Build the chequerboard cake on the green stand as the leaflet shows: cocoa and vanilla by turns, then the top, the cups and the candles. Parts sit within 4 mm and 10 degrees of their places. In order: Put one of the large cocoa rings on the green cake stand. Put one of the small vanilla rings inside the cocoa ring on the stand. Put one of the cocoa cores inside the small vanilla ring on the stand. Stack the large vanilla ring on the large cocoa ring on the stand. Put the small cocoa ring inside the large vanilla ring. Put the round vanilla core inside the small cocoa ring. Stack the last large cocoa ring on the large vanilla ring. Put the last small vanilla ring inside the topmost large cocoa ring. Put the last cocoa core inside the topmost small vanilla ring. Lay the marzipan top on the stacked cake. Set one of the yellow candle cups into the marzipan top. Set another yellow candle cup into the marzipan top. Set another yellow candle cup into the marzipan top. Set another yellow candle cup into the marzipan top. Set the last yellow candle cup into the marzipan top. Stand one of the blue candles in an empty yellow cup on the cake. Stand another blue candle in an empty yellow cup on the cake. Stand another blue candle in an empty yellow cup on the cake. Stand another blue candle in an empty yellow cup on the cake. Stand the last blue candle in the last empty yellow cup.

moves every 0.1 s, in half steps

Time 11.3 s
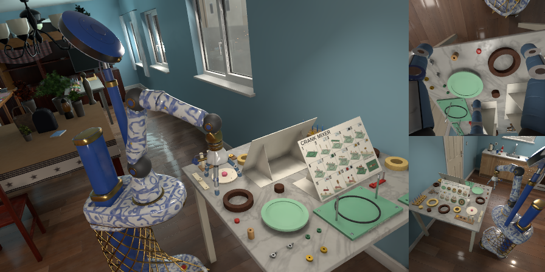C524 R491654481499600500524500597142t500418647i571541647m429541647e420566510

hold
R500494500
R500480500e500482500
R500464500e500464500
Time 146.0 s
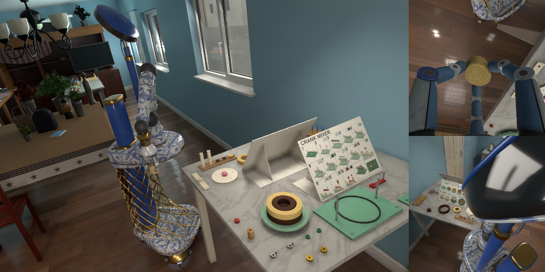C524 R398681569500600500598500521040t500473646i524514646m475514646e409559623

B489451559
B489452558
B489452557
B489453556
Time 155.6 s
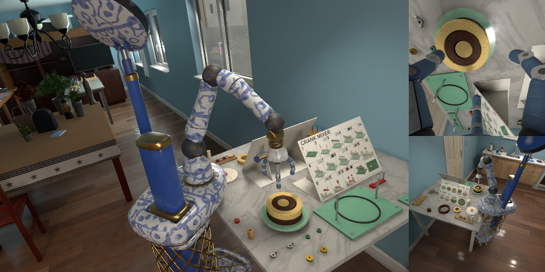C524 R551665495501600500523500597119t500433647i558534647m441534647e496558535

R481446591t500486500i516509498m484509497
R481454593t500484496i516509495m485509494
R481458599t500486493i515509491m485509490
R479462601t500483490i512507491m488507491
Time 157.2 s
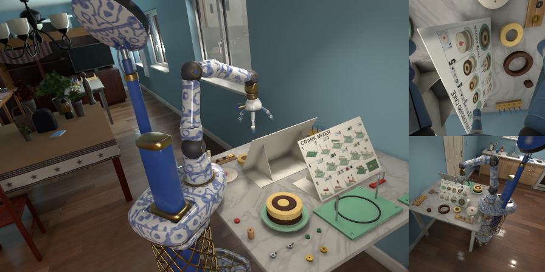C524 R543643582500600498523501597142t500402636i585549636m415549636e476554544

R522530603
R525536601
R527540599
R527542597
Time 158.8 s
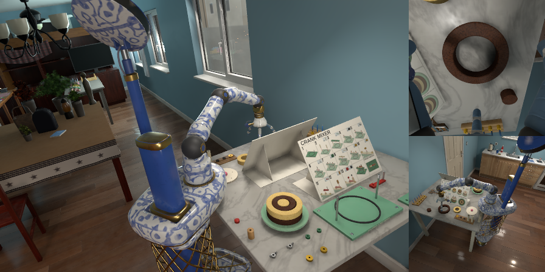C524 R558696644500600499523501597142t500402636i585549636m415549636e502602594

R502528500
hold
hold
hold
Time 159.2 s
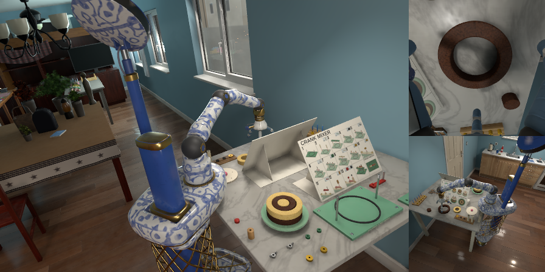C524 R558700644500600500523500597142t500402636i585549636m415549636e503604595

R500516498t500505504i496498504m505497504
R502532496t500511508i491495508m510494508
R502544498t500512508i490494508m510494508
R500546500t500512507i488493507m510494507
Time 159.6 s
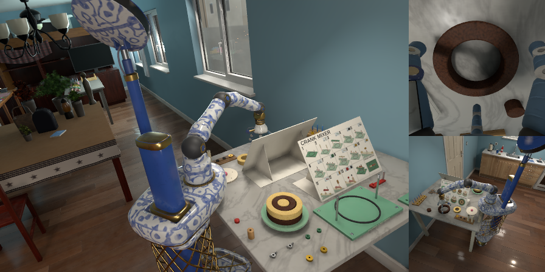C524 R559707643500600500523500597142t500413644i577544643m423544643e504607595

R500534500t500510504i487493505m510494505
R500516500t500507502i490494503m510494503
R500504500500500500500t500496498i501501500m501500500
Rt500498499i498498502m502499501
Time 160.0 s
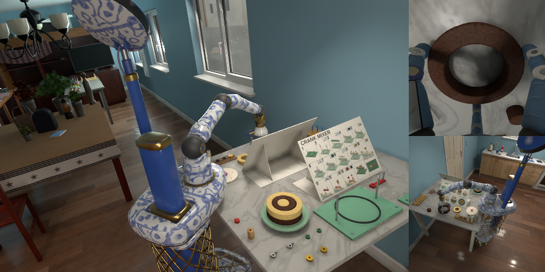C524 R559711643500600500523500597142t500416645i571541646m429541645e505610596

Rt500503501i493495504m507496504
Ri490494504m510494504
Rt500509504i484491504m516491505
Rt500512505m515492504
hold
R500498498
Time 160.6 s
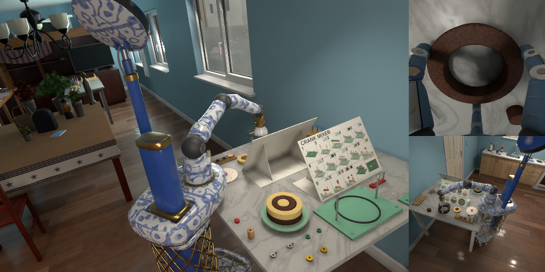C524 R559710643500600499523500597142t500418646i568539647m432539647e505610596

R500482498
R500460498
R500432494e486460493
R499410488500502500500e479448487
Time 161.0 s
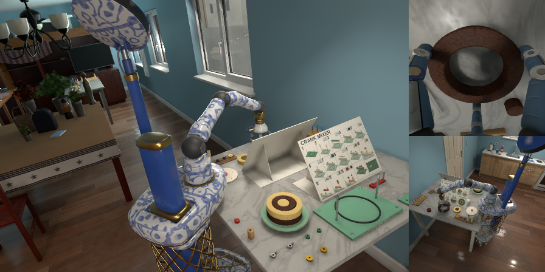C524 R559702642500600500523500597141t500419647i567539647m433539647e503604595

R497400478
R496396468500502500500
R494396454
R493400444498502502500
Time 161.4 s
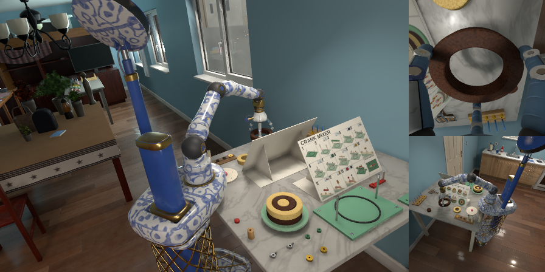C524 R558680636501600501525499597139t500420647i566539647m434538648e498589588

R493408436498504502500t500508502i488491503
R492414428
R492418420498502500500
R491424414498502500500
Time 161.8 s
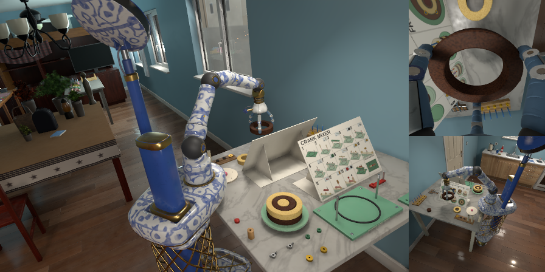C524 R556662621500600501527499596138t500420647i566538647m435537648e493574576

R491430410498504500500e469446444
R491434406m509494502e469452442
R489438406498502502500e473456439
R491440402498502502500
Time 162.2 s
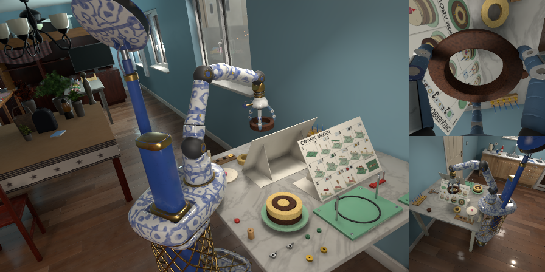C524 R555647601500600501529499596137t500420647i565537647m436537648e486563563

R491444400
R490448396498502500500
R492458394498504500500
R494468392
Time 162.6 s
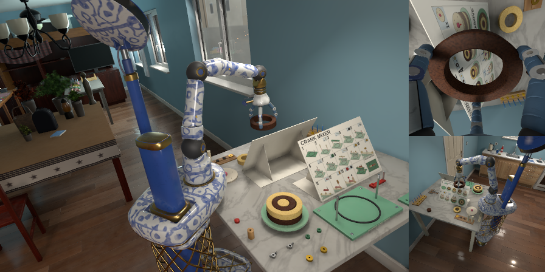C524 R553637579501600501530499595136t500420647i565537648m436536648e480555547

R494480388496504500500i489491503m508495502
R494492386
R496502386498502502500
R498510386498502502500
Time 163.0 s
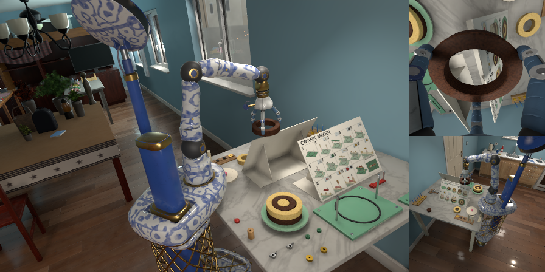C524 R552635555500600501532499595136t500420647i565537648m436536648e476552535

R498516388498504500500
R498520388
R498522390498502500500
R500526392498502500500
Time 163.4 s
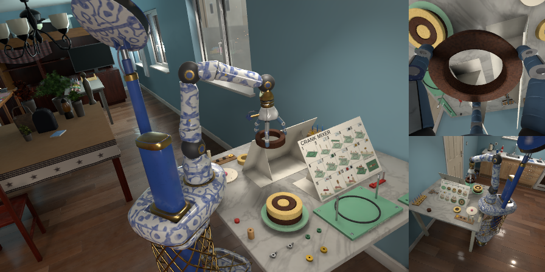C524 R552639531500600501534499594136t500420647i565537648m436536648e475552529

R498536394498504500500
R501546398
R501560408496502500500
R500574418496502500500
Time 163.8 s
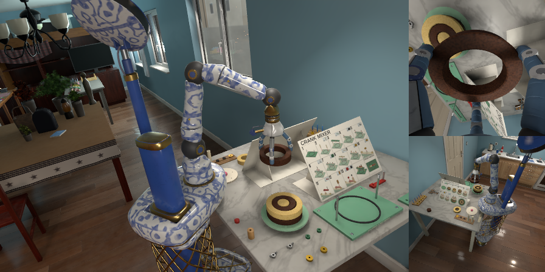C524 R552650509500600501535499594136t500420647i565537648m436536648e482553532

R501588436498504498500i489490503m507496502
R501596450e579530520
R500600466
R501594480498502500500
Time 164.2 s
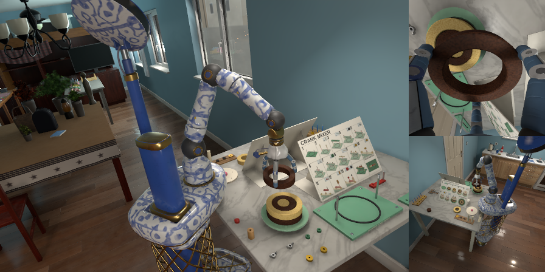C524 R552670498500600501537499593135t500420647i565536648m436536648e499560536

R499574488
R500552496498502498500
R500528500
hold
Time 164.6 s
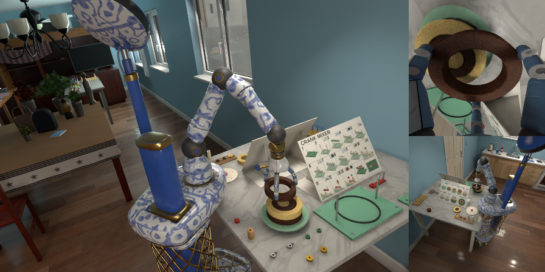C524 R552682496500600500538500592135t500420647i565536648m436536648e508564536

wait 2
Rt501508503m506495502
hold
R500498502
hold
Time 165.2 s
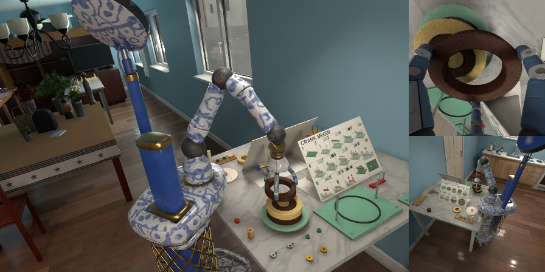C524 R552682496500600500538500592136t500419647i564536648m436535648e508564536

hold
R502500500
hold
R500498496
R499498478
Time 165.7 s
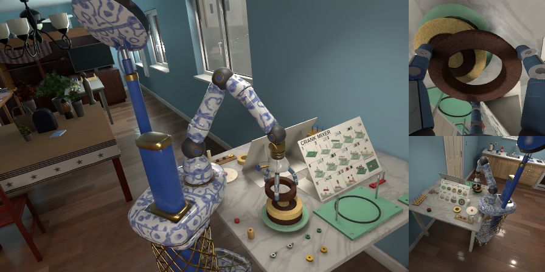C524 R553682496500600500538500592136t500419647i564536648m436535648e508564536

R502500456
R503502446
R501502450
R500506464t501509502m506497501
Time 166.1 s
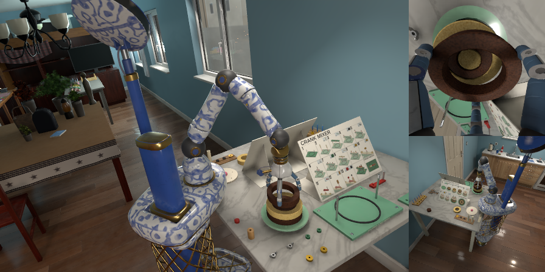C524 R553683486500600500538500592136t500420647i564536648m436535648e512566530

R501512480
R502516494
R500518500
R498514500
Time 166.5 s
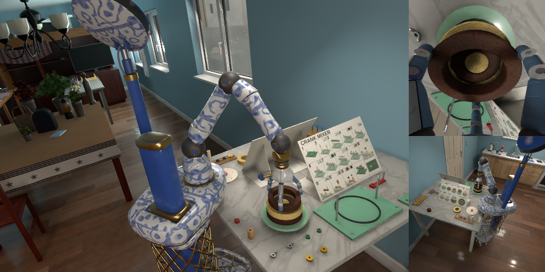C524 R553686484500600500538500592135t500420647i564536648m436535648e515568529

R500510500
R500506500
R500504500
hold
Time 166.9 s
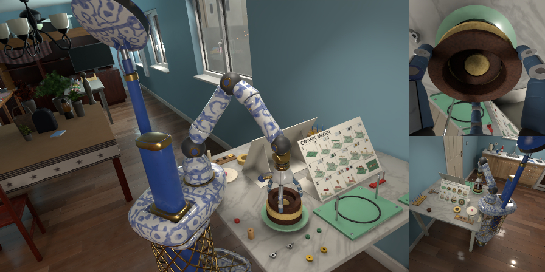C524 R553688484500600500538500592136t500420647i564536648m436535648e516569528

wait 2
Rt501507502i492493502m504497501
Rt500502501i497498501m501499501
R500500500t500499500i501500500m499500500
Rt500499500i501500500m499501500
Rt500498500i502501500m499501500
Rt500498500m498501500
Rt500495498i505503499m494504499
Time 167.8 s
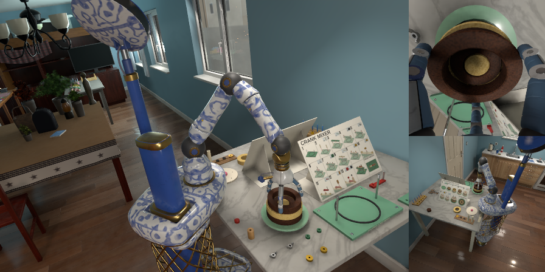C524 R553688483500600500538500592142t500417646i567537647m433537648e516569528

Rt500492495i510507495m490507495
Rt500494496m491507495
hold
Ri503503498
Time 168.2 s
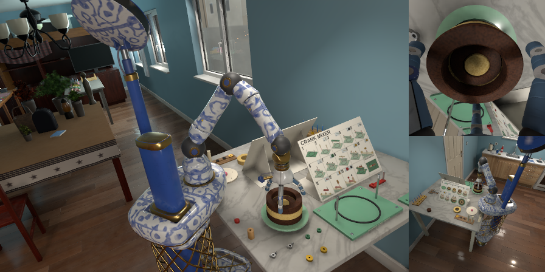C524 R553688483500600500538500592142t500410642i576543643m423543643e515569528

hold
Ri501501499m499501499
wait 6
R500498500
R500494500
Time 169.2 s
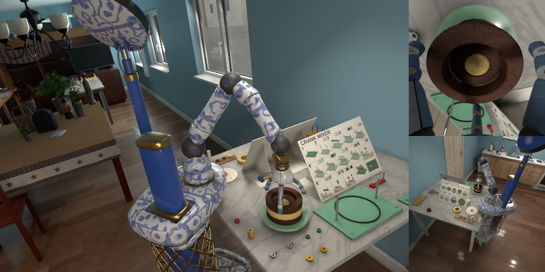C524 R553688483500600500538500592142t500409642i578545642m422545642e515569528

R500480500
R500466500e485488513
R500458500
R500460502
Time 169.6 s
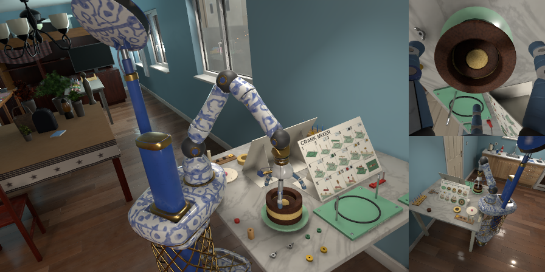C524 R553680483501600500538500592142t500409642i578545642m422545642e512566530

R500476500
hold
hold
hold
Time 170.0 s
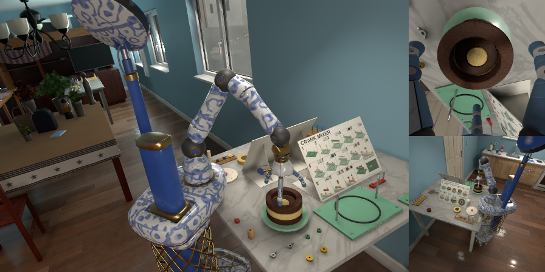C524 R553678483500600500538500592142t500409642i578545642m422545642e510565530

R499484516500502500500t500504503i498499502m503499502
R498468534500504500500t500510505i493496505m508496505
R497452554500504500500t500513504i489494504m511494504
R499440564500506502500t500511502i488493503m511493503
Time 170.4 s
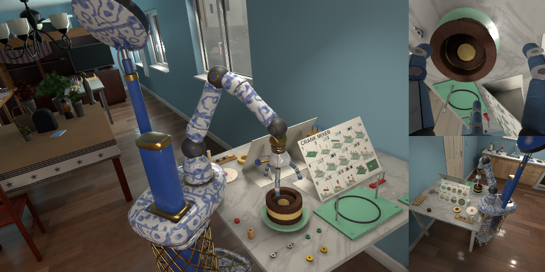C524 R553670492501600500541500591142t500421647i570540646m430540646e504561534

R500430572500506502500i490494501m506496501
R498428578502508500500i495497500m505497500
R496428580502508500500t500501500
R496432580502506502500t500501500
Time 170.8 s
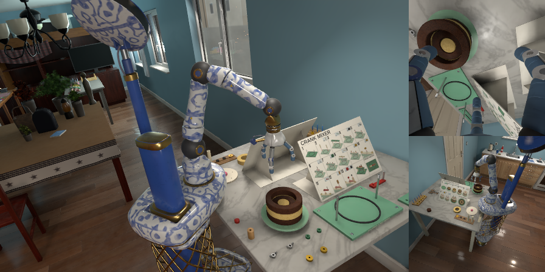C524 R552655509501600500546500589131t500425647i563536647m437536647e487555535

R495436586502506502500t500503500
R491440591500508502500t500502501i496498501m504498501
R485446593500508502500t500506502i491495502m509495502
R483454595502508502500t500501500i501500500m499500500
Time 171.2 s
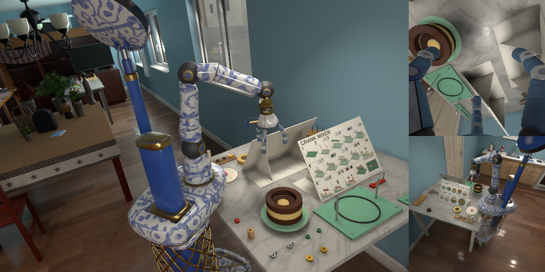C524 R549643528500600499551500586120t500429648i558533648m442533648e474552528

R481464599502508502500i503502499m497502499
R477472601502506502500
R476484605502506502500
R473494604502508500500
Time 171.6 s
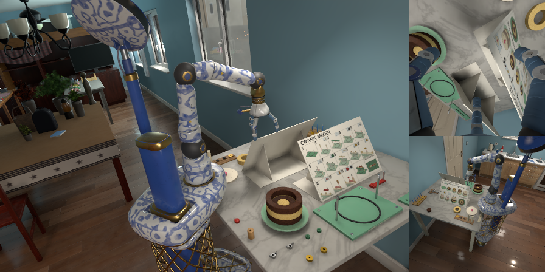C524 R544638550500600499556501583128t500428647i562536646m438536647e470551525

R473506604502508500500
R473516604502506502500
R475528603502506502500
R477534601502506500500
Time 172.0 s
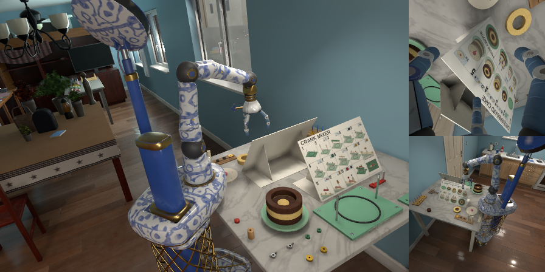C524 R538642572500600499560501580128t500428647i562536646m438536646e472552532

R477540597502508500500
R479546595502508500500
R481554591502506500500
R481560587502506500500e510520574
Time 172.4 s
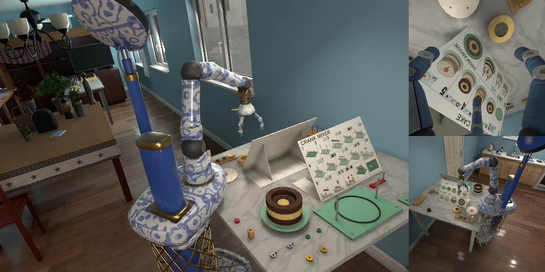C524 R533653592500600499564501576129t500428647i562536646m438536646e475554546

R482568583504508500500e508526578
R484574577504508500500
R488582567502508500500
R489590559502508500500
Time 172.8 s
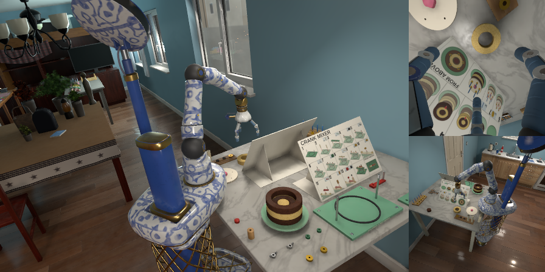C524 R529669607500600499569501572129t500428647i562536646m438536646e477560563

R491596549502506500500
R492600536502506500500
R495598524504506500500
R499590514504506500500
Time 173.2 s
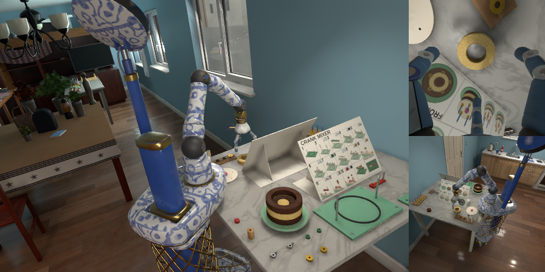C524 R528690614500600500572501569129t500428647i562536646m438536646e482570577

R500570506502506500500
R500550502
R500526500
hold
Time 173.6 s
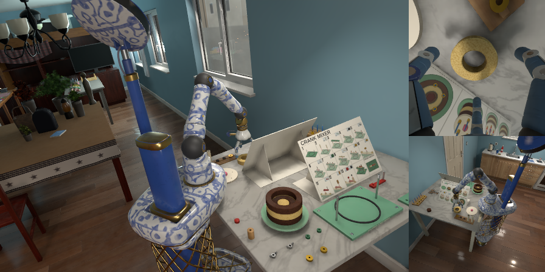C524 R528699615500600500574500568129t500428647i562536646m438536646e485576582

hold
hold
R500516494500502500500t500507500i495497500m505497500
R498534492t500513500i490494500m510494500
R498546494i489493500m511494500
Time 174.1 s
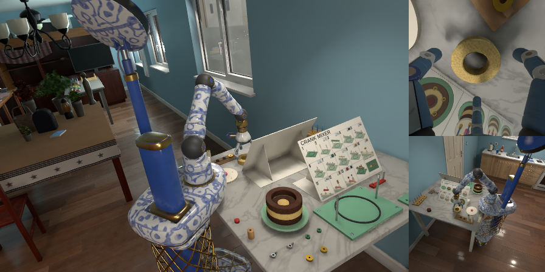C524 R527703614500600500574500567118t500434647i558534646m442534646e486577583

R500546498t500507500i489493500m511494500
R502532500t500503500i489494500m511494500
R500516500t500503500i495497500m505497500
Rt500505499i500500501m504497500
